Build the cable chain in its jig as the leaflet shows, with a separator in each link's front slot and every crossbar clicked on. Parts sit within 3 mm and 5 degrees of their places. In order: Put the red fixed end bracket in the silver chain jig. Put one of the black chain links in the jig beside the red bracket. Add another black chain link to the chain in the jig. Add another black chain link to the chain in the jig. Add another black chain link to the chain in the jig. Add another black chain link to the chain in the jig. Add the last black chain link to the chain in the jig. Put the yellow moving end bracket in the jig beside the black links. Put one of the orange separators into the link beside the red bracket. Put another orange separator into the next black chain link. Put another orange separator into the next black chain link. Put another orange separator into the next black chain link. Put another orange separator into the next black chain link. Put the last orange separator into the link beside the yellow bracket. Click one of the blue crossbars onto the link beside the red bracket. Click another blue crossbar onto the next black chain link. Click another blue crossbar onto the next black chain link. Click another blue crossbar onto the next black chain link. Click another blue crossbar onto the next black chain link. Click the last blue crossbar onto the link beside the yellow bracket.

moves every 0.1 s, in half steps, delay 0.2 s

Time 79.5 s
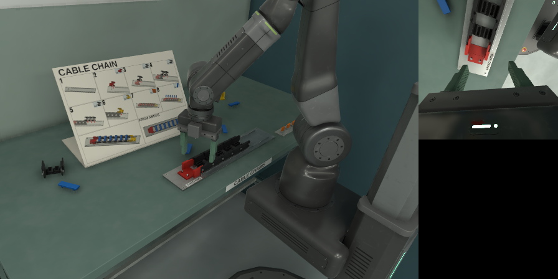C531 R497630432501600501594500467076e547495419

R377502454497476500500
R372502466499476502500
R372500476499476502500
R370500490499474502500
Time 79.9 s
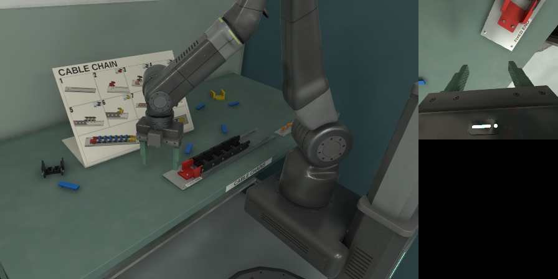C531 R471630421501600501599499484076e531502414

R369500500499474502500
R370500511499476502500
R372500518499476502500
R375504528499476502500
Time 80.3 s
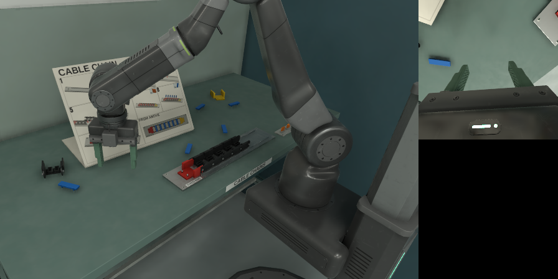C531 R443631420501600500600499503076e513513413

R375510534500476503500
R381518539500476503500
R392524542500478500500
R411524538500480500500
